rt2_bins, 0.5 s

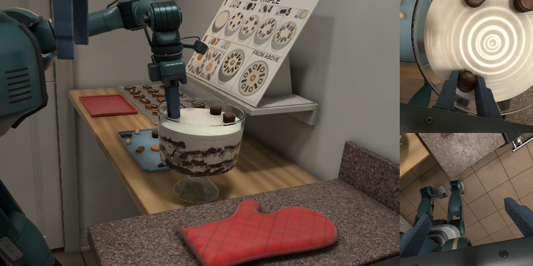R 280 -281 394, 0 1 -100, 0 -100 -1, 110. L 440 22 204, 14 3 -99, 22 -98 0, 26. Camera 391 -877 487, 12 93 -35, 99 -10 7

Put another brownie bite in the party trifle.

0 128 128 128 128 128 128 0 128 128 129 128 128 128 161
